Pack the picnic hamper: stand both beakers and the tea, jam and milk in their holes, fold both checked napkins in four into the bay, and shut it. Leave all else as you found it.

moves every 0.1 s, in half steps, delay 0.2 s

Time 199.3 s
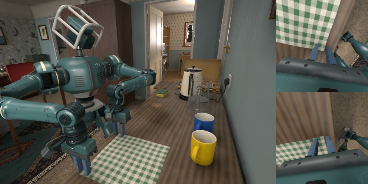C518 R452603345501600499409501541025e378541358 L475601395501600499409501541025e515547459

R506506498502500502487 L506506498502500502487
R506506498 L506506498
R506506498500500502495 L506506500502500502495
R506506496 L508506497
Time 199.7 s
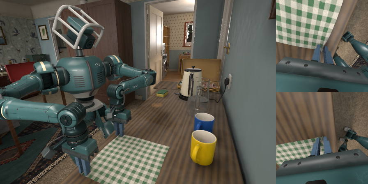C518 R453603345501600500409500541012e379541358 L476601395500600500409500541012e515547459

R506506496500500502495 L506506498500500500495
R506506496 L508506497
R508506497 L508506497
L508506497
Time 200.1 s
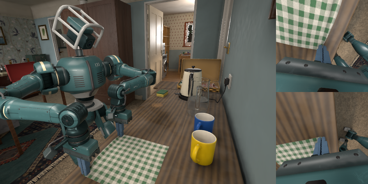C518 R454603344500600500409500541002e380541359 L477601394500600499409500541002e515547459

R502504498 L504504500
R500496498 L504496500
R500484500 L502484500
R494460502 L496460502e500474496
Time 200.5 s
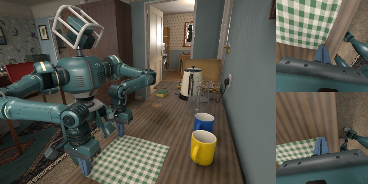C518 R455602344500600500409500541002e381541359 L478601394500600500409500541002e516547460

R488440505 L488440505e500466496
R484430507 L484430507e500460496
R483428509 L482428507
R482424507 L482424507
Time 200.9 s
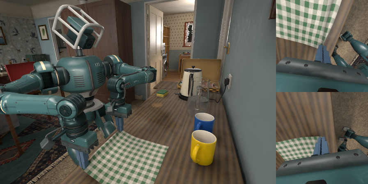C518 R453592344500600500409500541002e379537358 L476590395500600500409500541002e516541459

R482422507e486464501 L482422507
R483424509e482460503 L482424507
R483430509 L484430507
R488458505 L490458505
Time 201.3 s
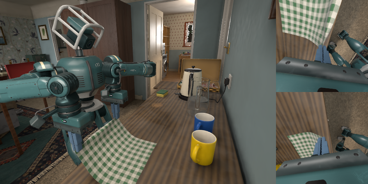C518 R449575346500600500409500541002e375529359 L472574397500600499409500541002e514532458

L496482500
L500500500
hold
hold
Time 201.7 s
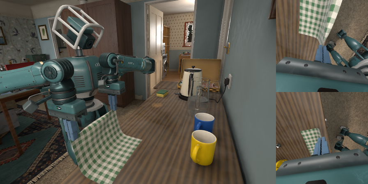C518 R448570347500600500409500541002e375527359 L471568397500600500409500541002e514530458

hold
R500500500
hold
hold
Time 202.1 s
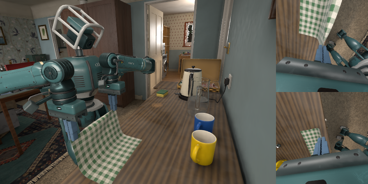C518 R448570347500600500409500541002e375527359 L471568397500600500409500541002e514530458

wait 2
R529520486 L527520486
R556540474 L556540474
R570554467500500500500 L572554467
R566554469 L566556469
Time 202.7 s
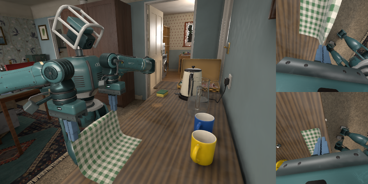C518 R451572345500600500409500541002e380529359 L474571395500600500409500541002e514532458

R558558472 L558560472
R554566474 L554566474
R548568477 L549568479
R541566479 L539566481
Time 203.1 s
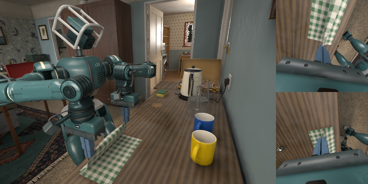C518 R464584339500600500409500541002e394534362 L488583389500600500409500541002e515539459

R529560486 L529558486
R519552491 L519550491e498514498
R512530493 L510530495e498506496
R504510498500500500523 L504508498500500500523
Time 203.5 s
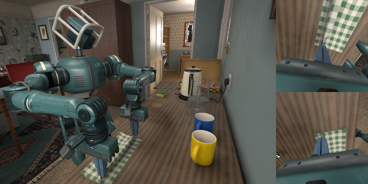C518 R472598335500600500409500541002e403540365 L496596385500600500409500541002e515544458

hold
R500500500 L500500500
hold
hold
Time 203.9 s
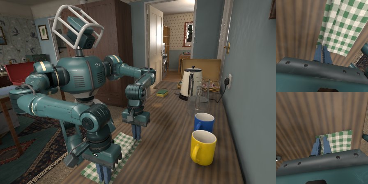C518 R473600335500600500409500541019e404541365 L496599385500600500409500541016e515544458

hold
hold
R500498500
R500492500 L500492500
R500464500 L500462502
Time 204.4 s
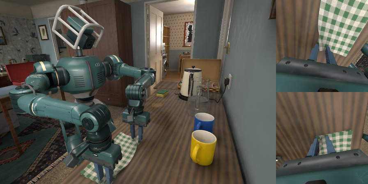C518 R473600335500600500409500541025e404541365 L497599385500600500409500541025e515544458

R498436502500502500500 L500434504500498500503
R496438502500514500500 L501438512498486498500
R496462502500526500500 L501460520496474498500
R496484502500536500500 L504482528494466498500
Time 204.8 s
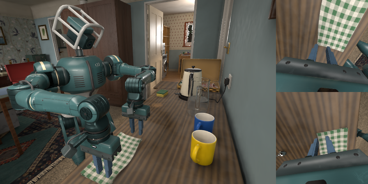C518 R472590335500600500410500544025e403536365 L496589386501600499407501537028e516540459

R494490502500540500500 L504488532492462499500
R492494501500540500500 L502490534492460499500
R494494500500540498500 L502492532494460496500e522494535
R494496502500540498500 L504492532494460496500e520490531
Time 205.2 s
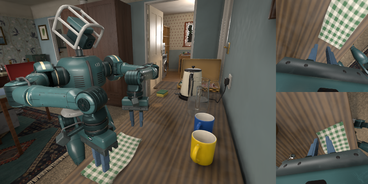C518 R471588335500600500426500567025e402535364 L497585392503600494401503512028e521539466

R494494502502540500500 L504492532494462498500
R494494502502540500500 L504492534494462498500
R494494502500540500500 L504492534494460498500
R494496502500538500500 L504490534494460496500
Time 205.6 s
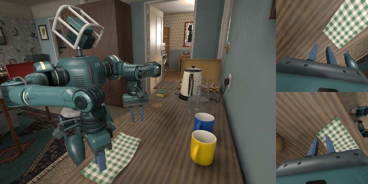C518 R470586336500600500448500586025e400534364 L498584399507599491402505483028e525538472

R494496502500538500500 L504490534494462496500
R494494502500540500500 L504492534492462499500
R494494502500540500500 L504492534492460499500
R494494502500540500500 L504492534494460498500
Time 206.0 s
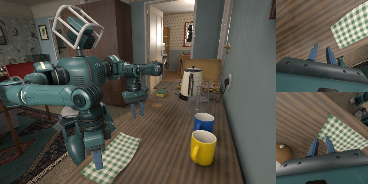C518 R469585336500600500475500597025e399534363 L499582406512599488410505456028e528538479

R494496500500540498500 L502490532494462496500
R492494501500540498500 L504490534494462496500e508488522
R494494502502540500500 L504492534494460498500
R494494502502540500500 L505492536494460498500
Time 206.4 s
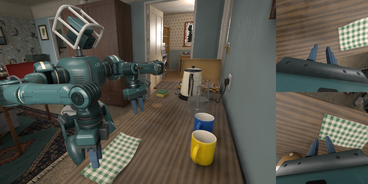C518 R468584336501600499504501600025e396533362 L500580413518598487427504432028e530537483

R494494502500540500500 L505492536494462498500
R494494502500538500500 L504490534494462496500
R494496502500536500500 L502490532494464496500
R496498500500524500500 L501494520496476498500
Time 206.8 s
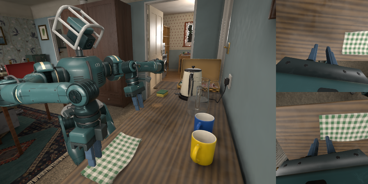C518 R466583337500600500532500595025e395533362 L501578421523597488449501414028e532536488

L501498508
hold
hold
R498542502
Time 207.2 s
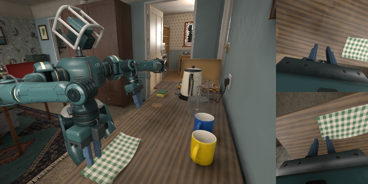C518 R466582337500600499542500591025e395532362 L501577423525596488458500409028e532536489

R498580502e494528496
R496596502502498502500
R500580502
R500556500
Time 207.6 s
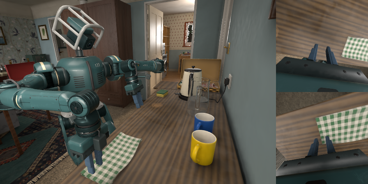C518 R465595337500600500541500591025e394537362 L501577423525596488458500409028e532536489

R500532500
R500512500
R500508500
hold
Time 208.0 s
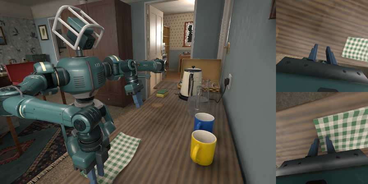C518 R465603338500600500541500591025e395541362 L501577423525596488458500409028e532536489

hold
R500506504500500500494
R502506506500500500488
R503506508
R502506506500500500493
R502506506
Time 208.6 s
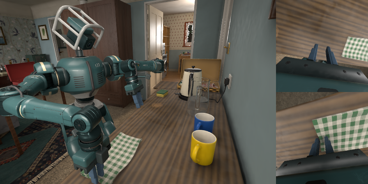C518 R466603338500600501541499591013e394541362 L501577423525596488458500409028e532536489

R502506506
R503506508500500502495
R503506508
R502506506
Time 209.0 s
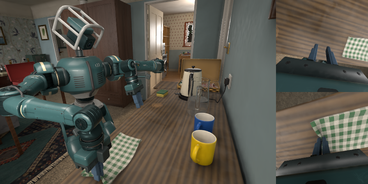C518 R466603340500600500541499591003e395541362 L501577423525596488458500409028e532536489

R502506504500500500500
hold
hold
hold
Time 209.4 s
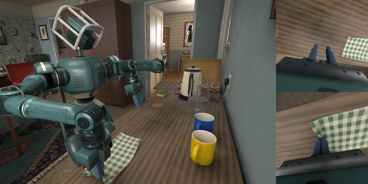C518 R467603340500600500541500591003e395541362 L501577423525596488458500409028e532536489

R500496502
R502482506
R505456514
R510434523 L500500500
R512426529
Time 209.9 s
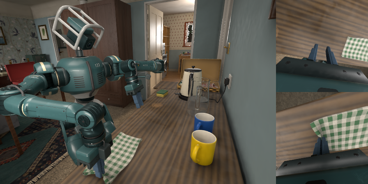C518 R467599342500600501541500591003e395539362 L501577423525596488458500409028e532536489

R514426535
R517430543
R520440551
R524458560
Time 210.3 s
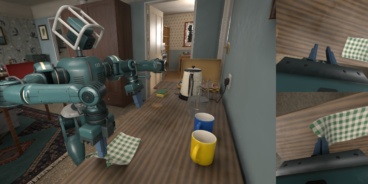C518 R470583349500600500541500591003e396532363 L501577423525596488458500409028e532536489

R529472568
R531492572
R531510574
R531528572
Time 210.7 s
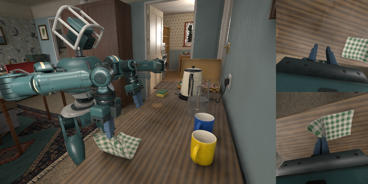C518 R476577362500600500541500591003e401528365 L501577423525596488458500409028e532536489

R531538566
R528548562
R524556556
R519558547
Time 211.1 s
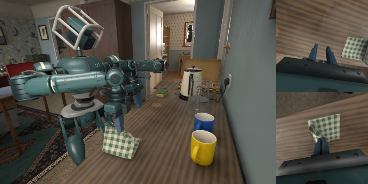C518 R482584377500600500541500591003e408532368 L501577423525596488458500409028e532536489

R517558537
R512554527
R509548519
R505528510
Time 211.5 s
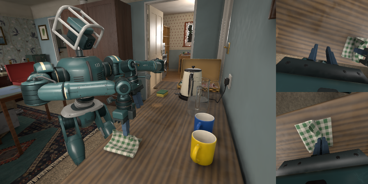C518 R486596385500600500541500591003e412537370 L501577423525596488458500409028e532536489

R502510504
hold
hold
R500500498500500500522
hold
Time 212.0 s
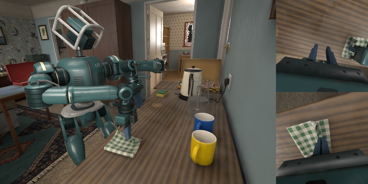C518 R487600386500600500541500591003e413539370 L501577423525596488458500409028e532536489

hold
hold
hold
hold
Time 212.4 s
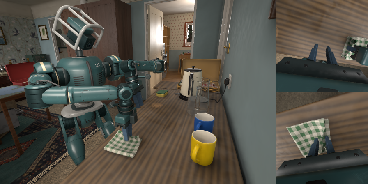C518 R487600386500600500541500591025e413539370 L501577423525596488458500409028e532536489

R500492500
R498456498
R494420494
R476420478500492500500
R457446457500482500500 L498500494
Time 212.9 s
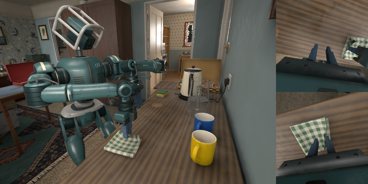C518 R486591386500600500541500591025e412535370 L501577423525596488458500409028e532536489

R437472436500474500500 L485502463
R427484425500470500500 L473504428
R422492421500468500500 L466506408
R422492421500468500500 L465506406e460492417
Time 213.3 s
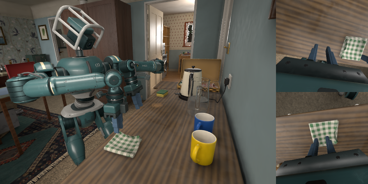C518 R474583374500600500525500597025e400532364 L498578416524596489458500409028e530536482

R422492421498468502500 L466506408
R422492419498468502500 L466506408
R422494421500468502500 L466508408
R424492421500468500500 L465506406498498498500
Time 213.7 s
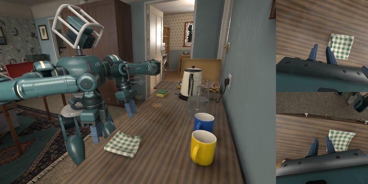C518 R458582357500600500502500600025e383531359 L491579397525596489458500409028e520535464

R424490421500468500500 L465506406
R422492419500468500500 L463506406
R422492421498468500500 L466506408
R429492427498470500500 L468506414
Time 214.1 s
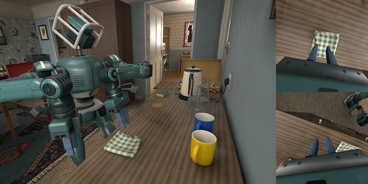C518 R442580341501600500479500598025e369532358 L484580378525596489459500409028e505535449

R455494453500480502500 L480504445
R483498481 L492500478
hold
R502500502498500500500 L502500500
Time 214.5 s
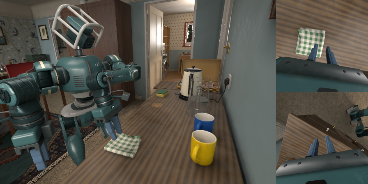C518 R432579330500600501465500594025e362533359 L479581366525596489459500409028e493535442

hold
hold
Re502512500 L500538496500500500503
L497576492
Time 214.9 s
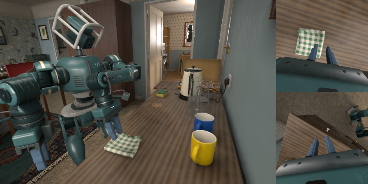C518 R432579331500600500465500594025e362533359 L479581366525596488459500409028e493535442

L495590492502502502500
L498572496
L498552500
L500532500
